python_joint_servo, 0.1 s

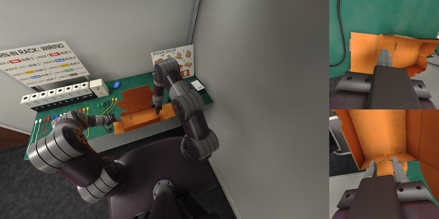R joints -10 52 15 98 25 15 -106, 449 -100 878, 2 11 -99, 100 2 2, 42. L joints 21 36 75 43 64 41 -71, 475 207 853, 28 -53 -80, 1 -83 55, 0. Torso joints 798. Base. Camera 4 -22 1657, 48 -16 -86, -32 -95 0
right.servo_j([-0.166, 0.902, 0.255, 1.712, 0.438, 0.257, -1.847])
right.gripper.move(0.042)
left.servo_j([0.368, 0.627, 1.312, 0.748, 1.113, 0.720, -1.238])
left.gripper.move(0.000)
torso.move(0.798)
base.move(0.000, 0.000, 0.000)

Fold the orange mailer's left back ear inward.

right.servo_j([-0.169, 0.914, 0.271, 1.690, 0.490, 0.246, -1.886])
left.servo_j([0.454, 0.824, 1.176, 0.623, 1.091, 0.882, -1.228])
